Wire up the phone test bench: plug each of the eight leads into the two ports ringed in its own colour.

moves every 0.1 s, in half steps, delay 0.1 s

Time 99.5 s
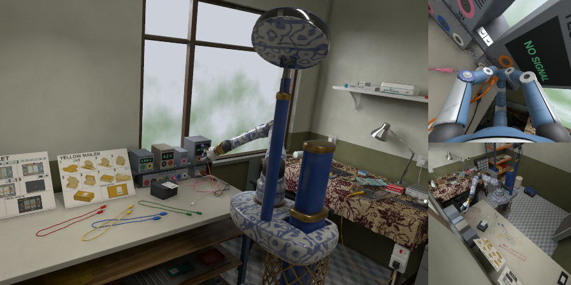C515 R497667759445556562554467577003t500488646i502501641m491509646e595591688

hold
R501500499
hold
hold
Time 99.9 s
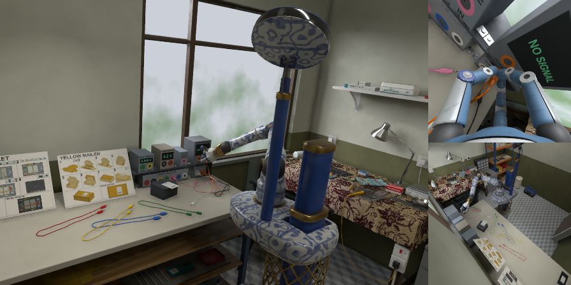C515 R497668759445556562555467577003t500488646i502501641m491509646e595594690

hold
R497498506499504501500
R493496510497510503500
R490496513496512504500
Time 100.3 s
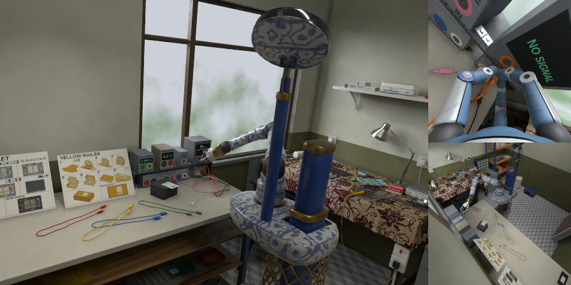C515 R497668760446556563557468576003t500488646i502501641m491509646e595594690

R492496511496510504500
R496498507497506503500
hold
Rm515485487
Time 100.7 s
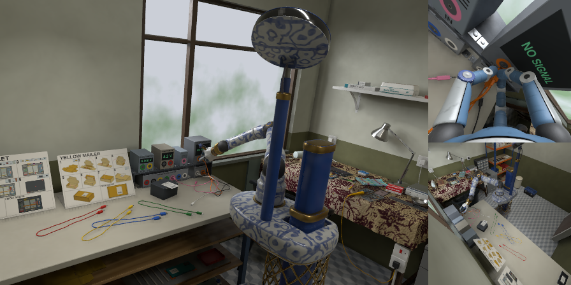C515 R495667762449556565562472573003t500488646i502501641m491509646e592594690

hold
hold
hold
R499500501503500500500
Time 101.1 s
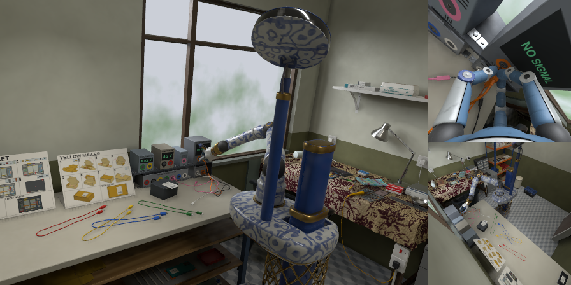C515 R495667762449556565562472573003t500488646i502501641m491509646e592594690

R499500501504498501500
R499500504507496501500i496498498m515486488
R497498506507496501500
R494500506504498501500
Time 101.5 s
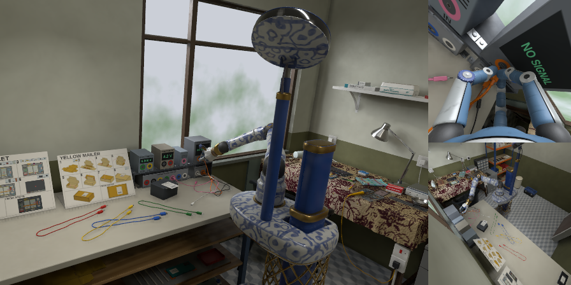C515 R495667763447553566561469573003t500488646i502501641m491509646e593596691

R494500506
R496500504
R497500506
R497500506
